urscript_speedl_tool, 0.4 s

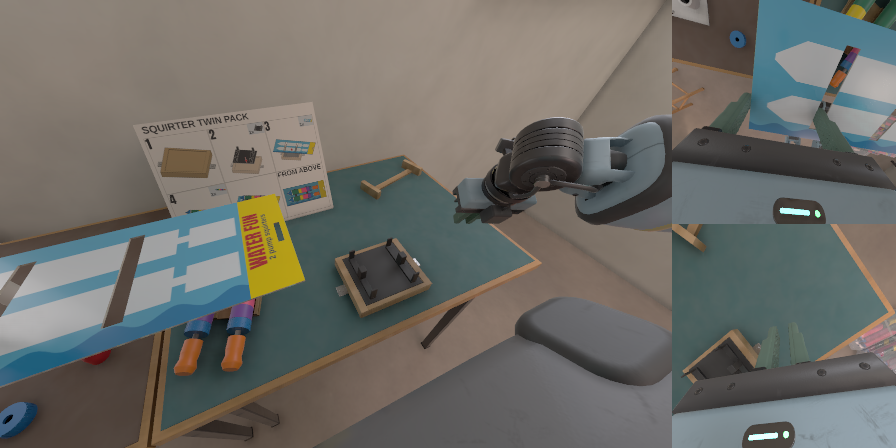R 279 336 353, 3 92 40, 100 -1 -5, 14. L -340 190 39, 1 100 0, 93 -1 37, 87. Base. Head -22 45. Camera 465, 0 71 70, 100 0 0

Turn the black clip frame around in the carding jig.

speedl(in_tool([-0.016, -0.040, -0.005, 0.04, -0.12, -0.13]), a=5) # right
rq_move(171) # right
speedl(in_tool([-0.008, -0.025, 0.011, 0.00, 0.00, 0.00]), a=5) # left
rq_move(60) # left
set_base([0.000, 0.000, 0.000])
set_head([0.00, 0.00])
